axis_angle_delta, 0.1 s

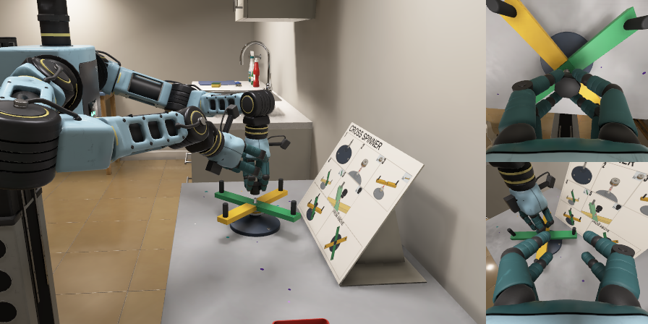R 471 -156 230, 65 57 -51, 66 -75 0, 46, tips 19 -31 131, 19 31 131, -19 31 131, -19 -31 131. L 514 10 119, -1 0 -100, 3 -100 -1, 10, tips 20 14 129, 19 -11 129, -19 -14 129, -19 11 129. Base. Camera 320 -1037 502, 15 95 -29, 99 -15 1

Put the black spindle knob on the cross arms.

right position: 0.0 0.0 0.0; rotation: -0.82 -0.37 0.43 0.1; gripper: 4.6; thumb: 0.0 0.0 0.0; index: 0.0 0.0 0.0; middle: 0.0 0.0 0.0; ring: 0.0 0.0 0.0
left position: 0.3 0.0 -1.0; rotation: 0.28 -0.85 0.44 0.7; gripper: 0.0; thumb: -0.3 -1.9 -0.9; index: 0.2 2.4 -1.4; middle: 0.2 3.1 -1.9; ring: 0.2 -2.4 -1.3
base: 0.0 0.0 0.0
